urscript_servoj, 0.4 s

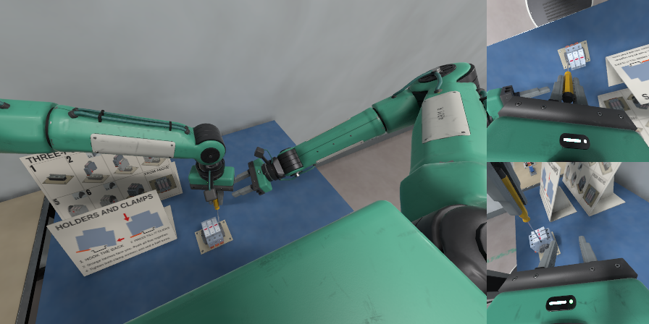R joints 94 58 -137 119 -145 -10 -152, 465 -151 152, 22 84 -50, 97 -26 -1, 44. L joints 100 5 -111 107 101 -70 -110, 410 -69 215, -11 6 -99, 45 89 0, 18. Torso joints 738. Base. Camera 126 -34 724, 58 -25 -77, -40 -92 0
servoj([1.6346, 1.0042, -2.3997, 2.0773, -2.5265, -0.1733, -2.6501]) # right
rq_move(152) # right
servoj([1.7442, 0.0815, -1.9330, 1.8650, 1.7633, -1.2294, -1.9145]) # left
rq_move(214) # left
set_torso([0.738])
set_base([0.000, 0.000, 0.0000])

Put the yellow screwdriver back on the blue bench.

servoj([1.6299, 1.0045, -2.3966, 2.0768, -2.5267, -0.1725, -2.6524]) # right
servoj([1.6511, 0.1305, -1.9448, 1.7180, 1.9022, -1.1386, -1.4000]) # left
rq_move(255) # left
set_torso([0.739])
